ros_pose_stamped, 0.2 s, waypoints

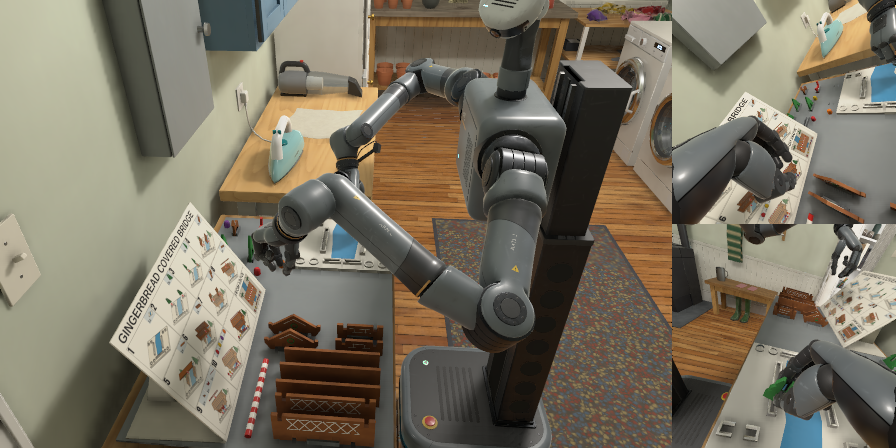R 385 -116 863, -35 8 -93, 23 97 0, 2, tips 16 38 124, 24 57 125, 6 57 124, -14 43 56. L 531 307 1011, 0 -1 -100, -76 65 0, 13, tips 17 -33 123, 25 -63 124, 6 -62 124, -13 -40 66. Base. Camera 347 1065 1638, 8 -82 -56, -100 -9 -1
right_pose: {position: {x: 0.3850, y: -0.1157, z: 0.8633}, orientation: {x: -0.115, y: -0.976, z: -0.019, w: 0.183}}
right_gripper: {position: 0.0023}
right_thumb: {thumb_x: 0.0164, thumb_y: 0.0379, thumb_z: 0.1236}
right_index: {index_x: 0.0244, index_y: 0.0567, index_z: 0.1245}
right_middle: {middle_x: 0.0056, middle_y: 0.0568, middle_z: 0.1244}
right_ring: {ring_x: -0.0136, ring_y: 0.0430, ring_z: 0.0563}
left_pose: {position: {x: 0.5313, y: 0.3073, z: 1.0113}, orientation: {x: 0.421, y: -0.907, z: 0.003, w: 0.001}}
left_gripper: {position: 0.0133}
left_thumb: {thumb_x: 0.0172, thumb_y: -0.0328, thumb_z: 0.1228}
left_index: {index_x: 0.0249, index_y: -0.0627, index_z: 0.1241}
left_middle: {middle_x: 0.0056, middle_y: -0.0625, middle_z: 0.1239}
left_ring: {ring_x: -0.0131, ring_y: -0.0403, ring_z: 0.0661}
base: {forward: 0.0000, left: 0.0000, turn_left: 0.000}

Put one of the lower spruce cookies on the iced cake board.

right_pose: {position: {x: 0.3448, y: -0.1431, z: 0.8611}, orientation: {x: -0.024, y: -0.980, z: -0.004, w: 0.197}}
right_gripper: {position: 0.0000}
right_thumb: {thumb_x: 0.0182, thumb_y: 0.0499, thumb_z: 0.1198}
right_index: {index_x: 0.0243, index_y: 0.0509, index_z: 0.1227}
right_middle: {middle_x: 0.0056, middle_y: 0.0516, middle_z: 0.1220}
right_ring: {ring_x: -0.0134, ring_y: 0.0431, ring_z: 0.0563}
left_pose: {position: {x: 0.5314, y: 0.3075, z: 1.0114}, orientation: {x: 0.421, y: -0.907, z: 0.003, w: 0.001}}
left_gripper: {position: 0.0179}
left_thumb: {thumb_x: 0.0171, thumb_y: -0.0295, thumb_z: 0.1235}
left_index: {index_x: 0.0249, index_y: -0.0646, index_z: 0.1244}
left_middle: {middle_x: 0.0056, middle_y: -0.0640, middle_z: 0.1243}
left_ring: {ring_x: -0.0131, ring_y: -0.0398, ring_z: 0.0669}
